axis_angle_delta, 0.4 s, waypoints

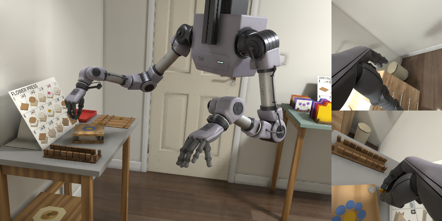R 536 -439 131, 0 -1 -100, 88 48 -1, 6, tips 14 36 125, 21 56 125, 5 57 125, -12 43 56, -28 40 51. L 419 324 179, 23 18 -96, -97 9 -22, 96, tips 15 12 123, 26 -105 124, 5 -106 125, -16 -106 122, -40 -102 103. Base. Camera 1037 985 606, -57 -77 -28, -81 58 6

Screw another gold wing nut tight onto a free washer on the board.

right position: 1.6 2.3 -2.8; rotation: 0.05 0.01 1.00 17.8; gripper: 0.0; thumb: 0.1 1.2 -0.4; index: -0.1 -0.6 -0.2; middle: 0.0 -0.6 -0.3; ring: 0.0 -0.1 0.1; little: 0.0 0.0 0.0
left position: 0.0 0.0 0.0
base: 0.0 0.0 0.0
